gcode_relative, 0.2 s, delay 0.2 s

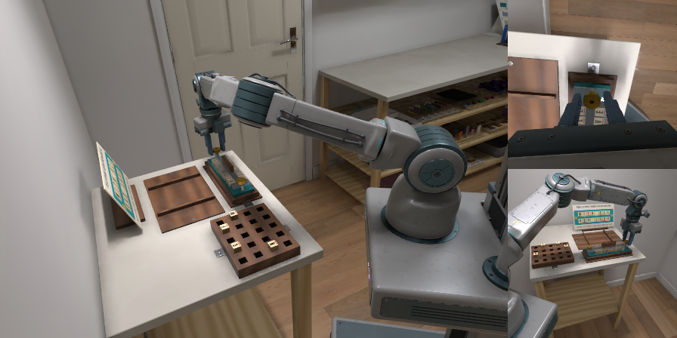R 641 -293 68, 1 0 -100, -69 -73 0, 35. Base. Camera 243 714 615, 23 -83 -51, -97 -22 -8

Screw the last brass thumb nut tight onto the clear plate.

G91 G1 X0.0 Y-0.2 Z0.5 A0.0 B0.0 C22.9 S35.1
